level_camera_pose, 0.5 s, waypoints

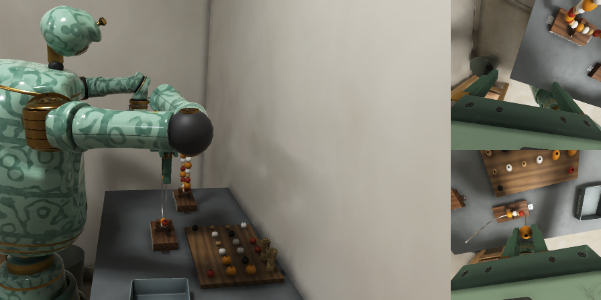R -141 364 1062, 1 100 0, 24 0 -97, 24. L -305 369 1493, 0 100 -1, 36 -1 -93, 110. Base. Camera 583, 1 25 97, 100 -6 0
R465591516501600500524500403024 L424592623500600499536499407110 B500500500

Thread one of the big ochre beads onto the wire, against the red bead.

R465600516500600501523501403000
